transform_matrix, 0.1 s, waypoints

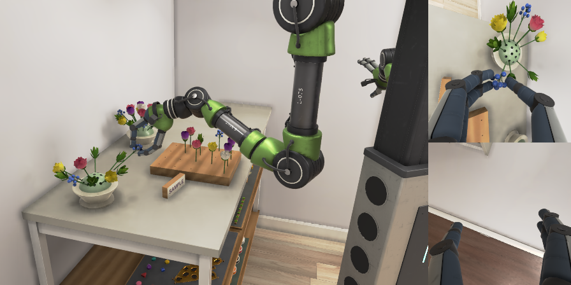R 537 -381 1162, 94 -25 -22, 29 31 90, 126, tips 0 -75 146, 12 74 147, -12 74 147. L 386 564 1018, 4 58 -81, 56 66 50, 18, tips 0 18 145, 12 -18 147, -12 -17 147. Base. Camera -649 676 1471, 87 -30 -39, -31 -95 3
right matrix: 0.160 0.293 0.943 0.537 0.917 0.310 -0.252 -0.381 -0.366 0.905 -0.218 1.162; gripper: 0.126; thumb: 0.000 -0.075 0.146; index: 0.012 0.074 0.147; middle: -0.012 0.074 0.147
left matrix: -0.828 0.559 0.037 0.386 0.473 0.661 0.583 0.564 0.301 0.500 -0.812 1.018; gripper: 0.018; thumb: 0.000 0.018 0.145; index: 0.012 -0.018 0.147; middle: -0.012 -0.017 0.147
base: 0.000 0.000 0.000

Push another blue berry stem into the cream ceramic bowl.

right matrix: 0.160 0.292 0.943 0.536 0.917 0.310 -0.252 -0.380 -0.366 0.905 -0.218 1.162
left matrix: -0.833 0.553 0.038 0.385 0.464 0.659 0.591 0.566 0.302 0.510 -0.805 1.013; gripper: 0.004; thumb: 0.000 0.013 0.143; index: 0.012 -0.013 0.145; middle: -0.012 -0.013 0.145
